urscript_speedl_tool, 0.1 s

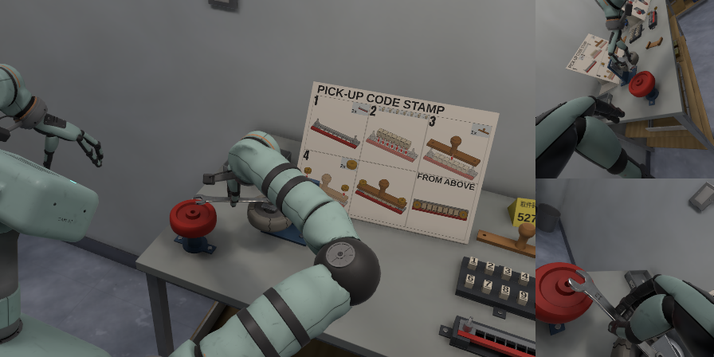R -50 693 853, -10 99 1, -13 -2 99, 9, tips 13 29 104, 18 51 105, 4 50 106. L -372 626 864, 0 100 -1, -96 0 -27, 81, tips 13 10 103, 18 -89 104, 3 -90 105. Base. Camera 1682, 2 60 80, 100 -3 0

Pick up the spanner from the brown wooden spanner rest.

speedl(in_tool([-0.001, -0.006, 0.007, 0.00, 0.00, 0.00]), a=5) # right
rq_move(255) # right
set_thumb([0.000, 0.000, 0.000]) # right
set_index([0.000, 0.000, 0.000]) # right
set_middle([0.000, 0.000, 0.000]) # right
speedl(in_tool([0.000, 0.000, 0.000, 0.00, 0.00, 0.00]), a=5) # left
rq_move(0) # left
set_thumb([0.000, 0.000, 0.000]) # left
set_index([0.000, 0.000, 0.000]) # left
set_middle([0.000, 0.000, 0.000]) # left
set_base([0.000, 0.000, 0.00])
